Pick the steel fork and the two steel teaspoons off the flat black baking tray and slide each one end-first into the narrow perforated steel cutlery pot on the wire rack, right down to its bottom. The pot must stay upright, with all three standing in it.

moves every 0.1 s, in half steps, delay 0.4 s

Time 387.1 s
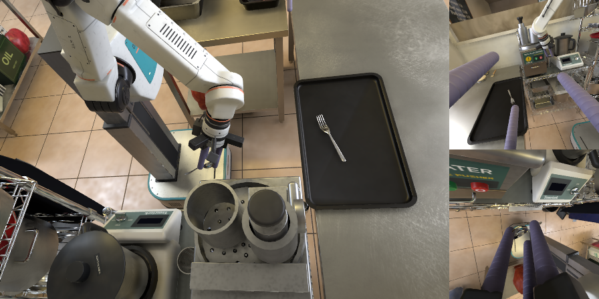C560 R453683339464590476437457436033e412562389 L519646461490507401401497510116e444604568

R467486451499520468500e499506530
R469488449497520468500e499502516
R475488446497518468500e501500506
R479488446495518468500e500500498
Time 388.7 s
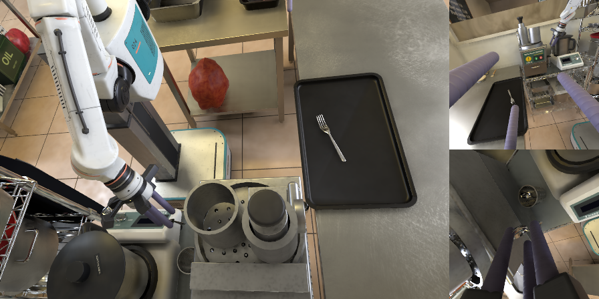C560 R434674297534588466406529480033e403560397 L519645461490507401401497510116e444605568

hold
hold
hold
R500500502
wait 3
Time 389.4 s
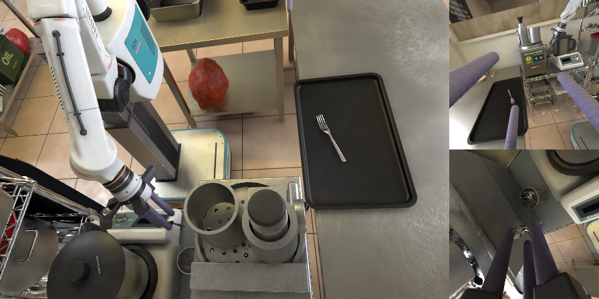C560 R434674297535587466407530481033e403560397 L519646461490507401401497510116e444605568

R495496484495506494500e499500492
R491496467491512491500e503500484
R490496453489518491500e514502481
R489498445485524493500e529506483
R496508452484526501500e555514491
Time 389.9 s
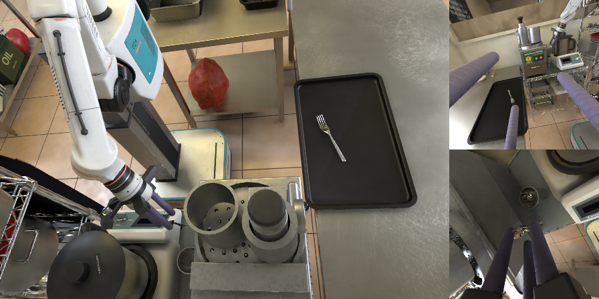C560 R434674297535587466407530480033e403560397 L519646461490507401401497510116e444605568

R505520465487522507500e574522499
R509536485493514507500e576526493
R508552499496506502500e573530485
R502556502e570532478
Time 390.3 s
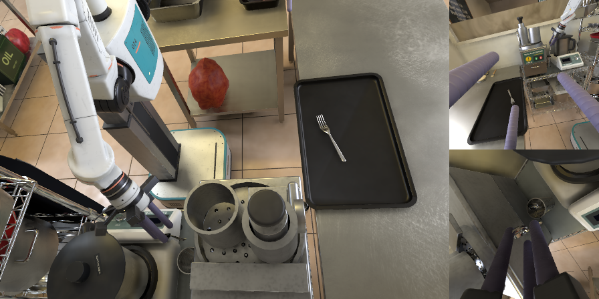C560 R432674287535582454407534490033e406560393 L519645461490507401401497510116e444605568

R502558504e562532472
R504558504
R504558504
R505558506
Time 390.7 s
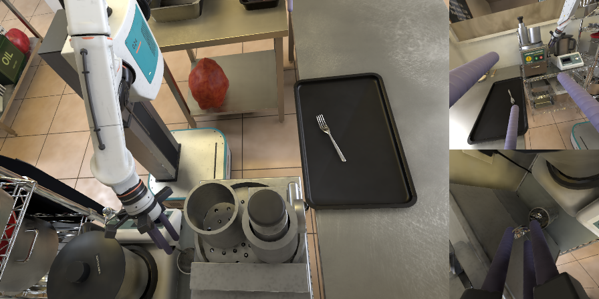C560 R434682283526580446405530499033e421566391 L519646461490507401401497510116e444605568

R505556506
R503546506
R500534504
R500522504500500500500
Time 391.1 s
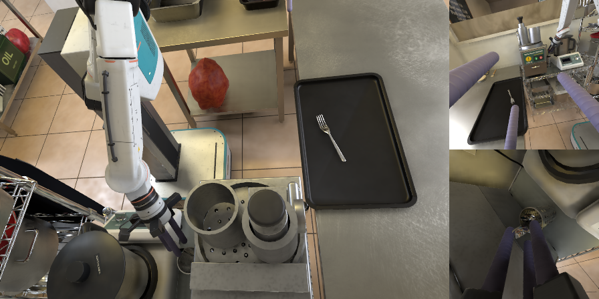C560 R435695284526580446405530499033e434573384 L519646461490507401401497510116e444605568

R500512502
R498506500
hold
R498498500
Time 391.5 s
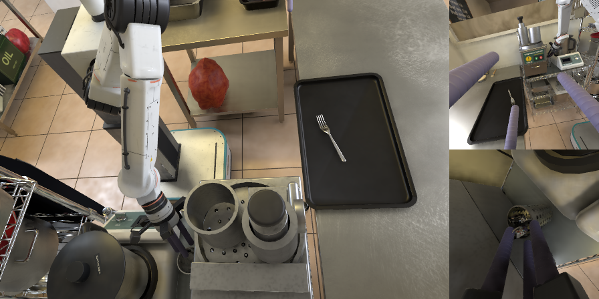C560 R437706285526580446405530499033e444581379 L519646461490507401401497510116e444605568

hold
hold
hold
R498498500500500500510
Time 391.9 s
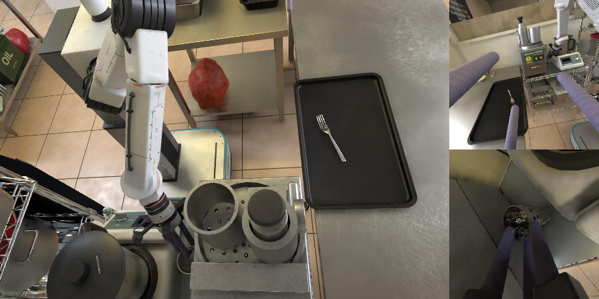C560 R437708285526580446405530499033e446583378 L519646461490507401401497510116e444605568

hold
hold
hold
hold
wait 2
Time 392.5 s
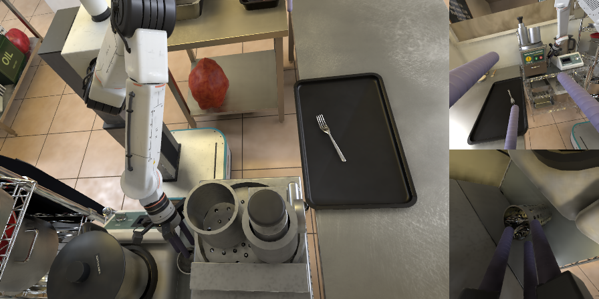C560 R437708285526580446405530499042e446582378 L519646461490507401401497510116e444605568

hold
R496494504
R493484513504500502500
R490474519508500503500
R486470523510502503500
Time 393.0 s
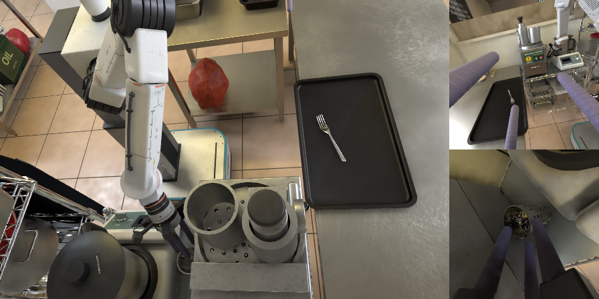C560 R437708285526580446405530499043e446582378 L519646461490507401401497510116e444605568

R486472523510500505500
R488472521510500505500e447464519
R488472521510500505500e462474526
R490472521513500507500e481486534
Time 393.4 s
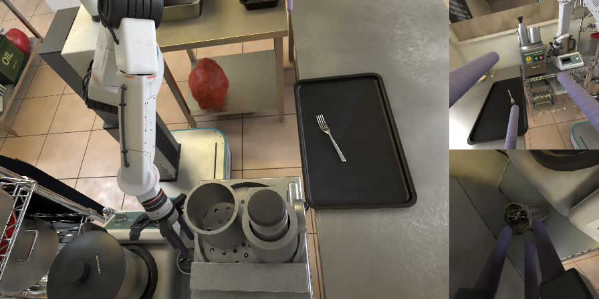C560 R436704288524582449404529500043e441578380 L519646461490507401401497510116e444605568

R488472521515500507500e504500540
R486472523515500507500e524514546
R486474523517500509500e538524547
R486474525517500509500e538526541
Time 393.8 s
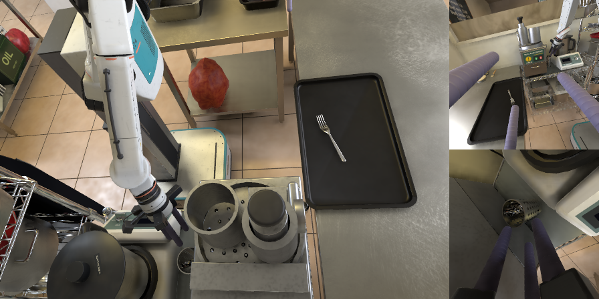C560 R433698293521587455403525502043e429570385 L519645461490507401401497510116e444605568

R486472525519500508500
R488476519515500507500
hold
hold
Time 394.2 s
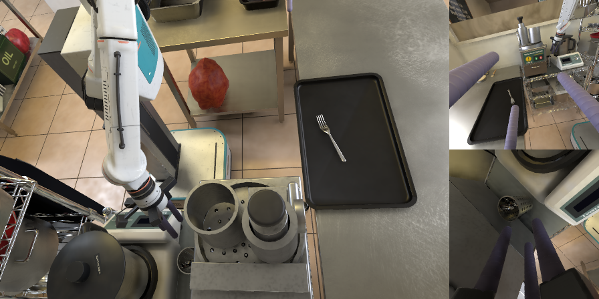C560 R431691298516593466402519505043e432571395 L519646461490507401401497510116e444605568

R498500500502500500500
hold
hold
R498500498e496498498
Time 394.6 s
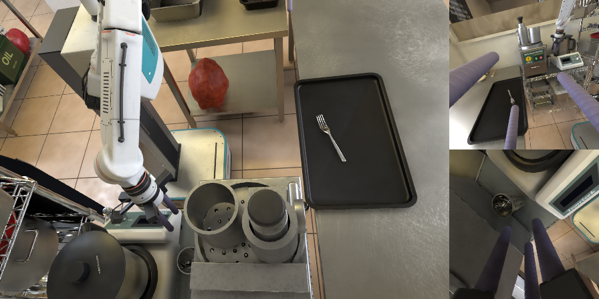C560 R429688301513595473401515506043e435574399 L519646461490507401401497510116e444605568

Re481488494
Re469478491
Re463476489
Re463478489
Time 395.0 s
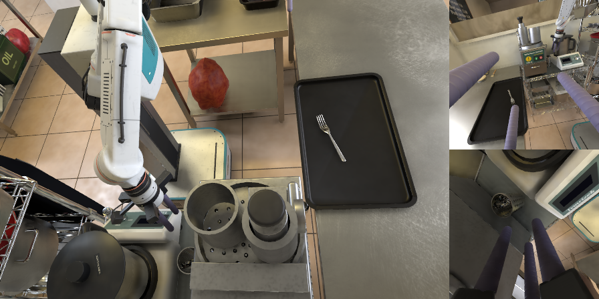C560 R429688301513596474401515506043e435574399 L519646461490507401401497510116e444605568

Re465482489
Re467482489
Re469484489
Re469486489
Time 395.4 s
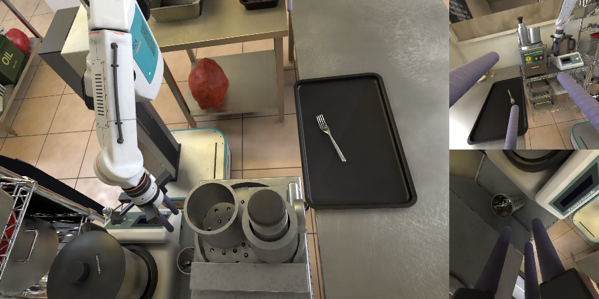C560 R429688301513596474401515506043e428569397 L519646461490507401401497510116e444605568

R493500513506496501500e471488487
R489500529516488501500e477490486
R484502550526482502500
R484506570534476503500
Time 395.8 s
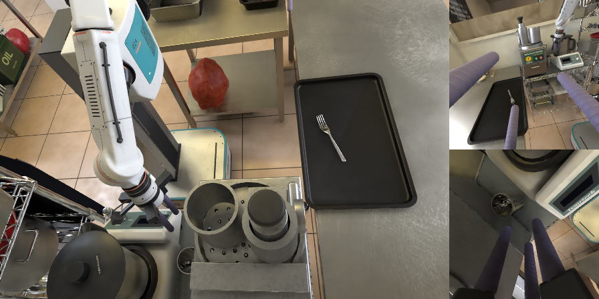C560 R429688301513596474401515506043e420565394 L519646461490507401401497510116e444605568

R490508587537472505500
R497510597537470505500
R508512606537470507500e498500496
R516514613535468507500e508502497
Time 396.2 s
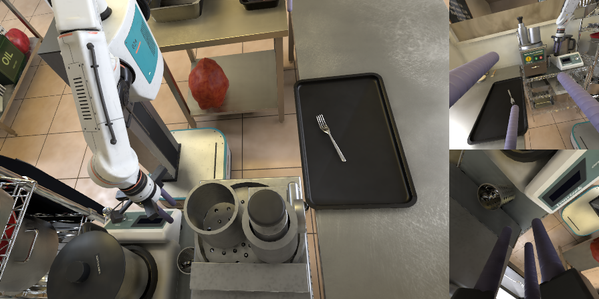C560 R427688309513598489401513498043e414563392 L519646461490507401401497510116e444605568

R526516614535468509500e516504497
R536516613533466511500e525508492
R540516605531466515500
R541516599528466518500
